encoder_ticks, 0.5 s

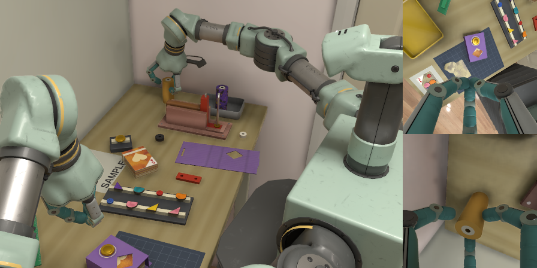R joints 99 37 -101 47 -122 91 76, 698 -441 61, 29 -18 -94, 7 98 -17, 43, tips 0 -32 137, 25 14 135, -25 14 135. L joints 111 59 -69 114 -107 132 -57, 382 256 235, 7 -25 -97, 26 -93 26, 0, tips 0 7 146, 6 -5 147, -7 -4 147. Torso joints 257. Base. Camera -25 615 744, 41 -72 -56, -86 -50 2
3176,2469,903,2579,664,3084,2917,43,0,-32,137,25,14,135,-25,14,135,3310,2720,1258,3342,830,3547,1396,0,0,7,146,6,-5,147,-7,-4,147,257,0,0,2048

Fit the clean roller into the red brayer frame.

3173,2471,904,2583,664,3080,2922,56,0,-36,137,32,18,137,-31,18,137,3310,2720,1258,3342,830,3547,1396,0,0,4,145,2,-2,144,-3,-2,144,257,0,0,2048
